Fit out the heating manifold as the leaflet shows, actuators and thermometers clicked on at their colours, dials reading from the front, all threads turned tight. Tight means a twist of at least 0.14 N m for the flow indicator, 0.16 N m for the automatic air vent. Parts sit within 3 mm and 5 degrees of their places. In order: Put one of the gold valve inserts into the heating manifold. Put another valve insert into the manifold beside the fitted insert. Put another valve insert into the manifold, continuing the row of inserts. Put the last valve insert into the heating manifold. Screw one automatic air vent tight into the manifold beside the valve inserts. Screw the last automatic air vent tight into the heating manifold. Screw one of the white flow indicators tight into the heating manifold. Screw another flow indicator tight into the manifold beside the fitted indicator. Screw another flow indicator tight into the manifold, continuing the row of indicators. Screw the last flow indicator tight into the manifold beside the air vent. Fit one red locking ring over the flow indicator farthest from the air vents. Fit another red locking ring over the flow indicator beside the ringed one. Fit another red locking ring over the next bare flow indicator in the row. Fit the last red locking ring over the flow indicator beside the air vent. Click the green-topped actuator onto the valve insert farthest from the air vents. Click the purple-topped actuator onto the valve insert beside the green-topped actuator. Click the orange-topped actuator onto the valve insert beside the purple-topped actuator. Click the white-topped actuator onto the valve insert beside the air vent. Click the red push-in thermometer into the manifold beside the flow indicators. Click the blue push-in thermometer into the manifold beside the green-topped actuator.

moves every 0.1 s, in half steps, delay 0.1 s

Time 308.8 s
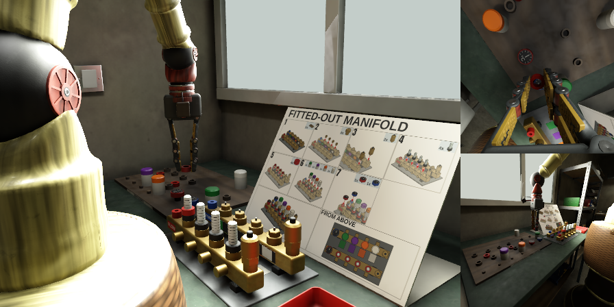C514 R468560486499600500599500513024e453421411

R524474374497498500500
R527476374
R525476373497498500500
R525476373
R525478373
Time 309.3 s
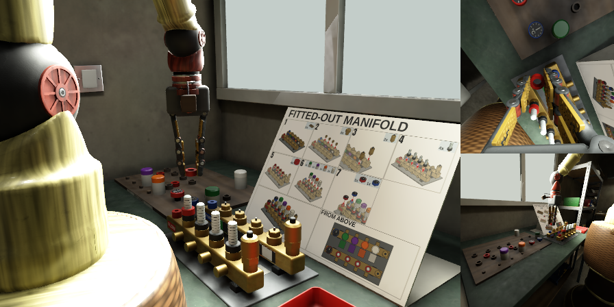C514 R475554453499600500599501515024e453409387

R525484376497498497500
R524494385
R520502401496498499500
R515510425497498500500
R510518448
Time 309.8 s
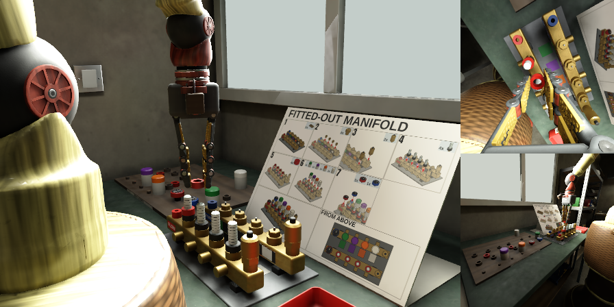C514 R480552424499600500599501516024e450403365

R506520469
R503516486
hold
R499500496
hold
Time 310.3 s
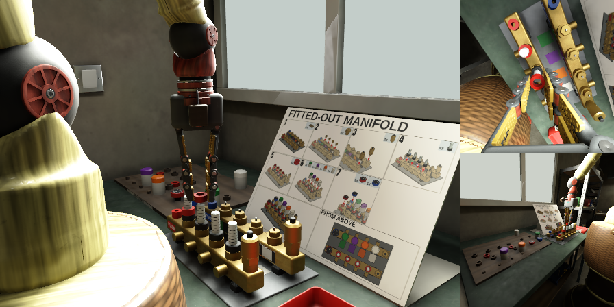C514 R482556419499600499599501516024e451404365

hold
R499500499
R499506499
R499510499
R499510499
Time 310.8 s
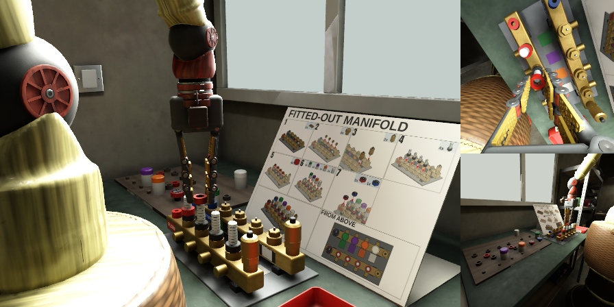C514 R482558419499600499599501516024e451404365

R499514496
R499520496
R500528497
R499532499
R499528499
